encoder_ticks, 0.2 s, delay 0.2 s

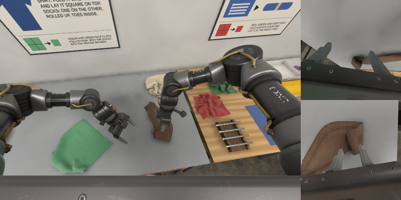R joints 83 8 -119 94 -57 4 88, 418 -68 899, -22 8 -97, -97 5 22, 40. L joints 66 35 -104 105 -45 -4 41, 385 117 878, -17 -47 -86, 94 -34 0, 100. Torso joints 875. Base. Head 0 54. Camera 123 0 1560, 58 0 -81, 0 -100 0
2989,2143,692,3112,1399,2092,3049,40,2794,2450,866,3240,1531,2000,2510,100,875,0,0,2048,2049,2667

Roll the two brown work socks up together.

2984,2131,673,3285,1382,1808,3204,44,2794,2450,866,3240,1531,1999,2510,100,875,0,0,2048,2049,2667
